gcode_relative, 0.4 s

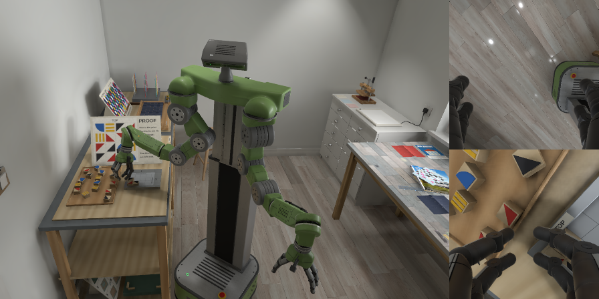R 229 -516 74, 32 -3 -95, -91 26 -32, 22, tips 18 -19 146, 18 19 146, -18 19 147, -18 -19 147. L 346 533 140, 0 0 -100, 0 -100 0, 126, tips 18 74 147, 18 -74 147, -18 -74 147, -18 74 147. Base. Camera 1140 673 1094, -74 -44 -50, -53 84 5

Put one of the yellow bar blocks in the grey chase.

T1 G91 G1 X93.3 Y-42.5 Z0.9 A3.8 B10.3 C-17.8 S21.5
T2 G91 G1 X0.2 Y-0.5 Z0.2
